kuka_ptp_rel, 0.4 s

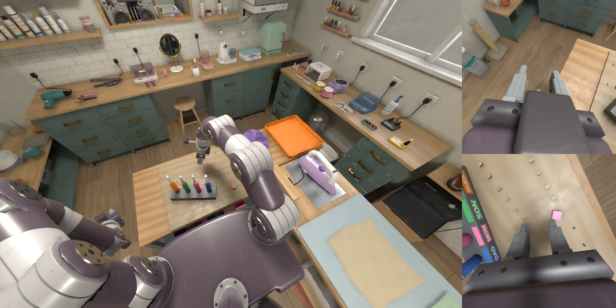R joints -7 53 32 56 22 34 103, 560 -80 92, 8 22 -97, 91 -41 -2, 36. L joints 30 13 53 128 1 -68 -15, 366 365 216, 71 42 -57, 36 -91 -22, 44. Torso joints 863. Base. Camera 9 -30 869, 53 -25 -81, -42 -91 0

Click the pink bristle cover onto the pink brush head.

R: PTP_REL {A1 -0.28, A2 9.49, A3 -6.54, A4 -6.29, A5 -7.31, A6 0.29, A7 21.12}
L: PTP_REL {A1 0.08, A2 -0.07, A3 0.06, A4 0.10, A5 -0.08, A6 -0.13, A7 0.00}
